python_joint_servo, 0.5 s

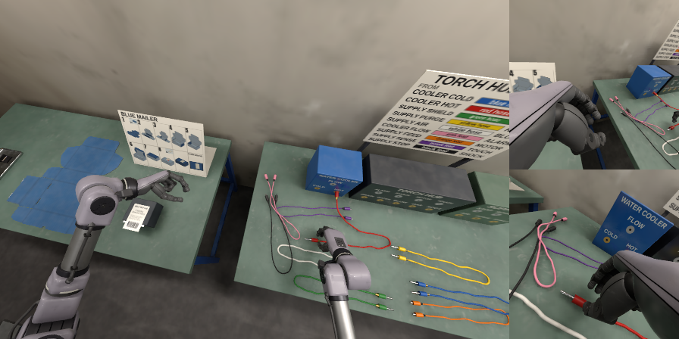R joints -33 3 118 2 -45 13, 298 -272 52, 5 13 -99, 99 -16 3, 23, tips 15 28 124, 22 66 125, 5 66 125, -11 40 66, -27 37 59. L joints 0 42 122 77 -74 27, 422 243 279, -29 -63 -72, -95 27 14, 23, tips 15 -28 124, 22 -66 125, 5 -66 125, -11 -40 66, -27 -38 59. Torso joints 631. Base. Head 0 64. Camera 222 0 873, 44 0 -90, 0 -100 0
right.servo_j([-0.580, 0.046, 2.055, 0.033, -0.788, 0.225])
right.gripper.move(0.023)
right.move_thumb(0.015, 0.028, 0.124)
right.move_index(0.022, 0.066, 0.125)
right.move_middle(0.005, 0.066, 0.125)
right.move_ring(-0.011, 0.040, 0.066)
right.move_little(-0.027, 0.037, 0.059)
left.servo_j([-0.002, 0.738, 2.136, 1.343, -1.295, 0.478])
left.gripper.move(0.023)
left.move_thumb(0.015, -0.028, 0.124)
left.move_index(0.022, -0.066, 0.125)
left.move_middle(0.005, -0.066, 0.125)
left.move_ring(-0.011, -0.040, 0.066)
left.move_little(-0.027, -0.038, 0.059)
torso.move(0.631)
base.move(0.000, 0.000, 0.000)
head.move(0.000, 1.116)

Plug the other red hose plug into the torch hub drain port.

right.servo_j([-0.546, 0.038, 1.918, 0.049, -0.684, 0.190])
right.move_index(0.022, 0.065, 0.125)
right.move_ring(-0.012, 0.040, 0.066)
right.move_little(-0.027, 0.038, 0.059)
head.move(0.001, 1.116)
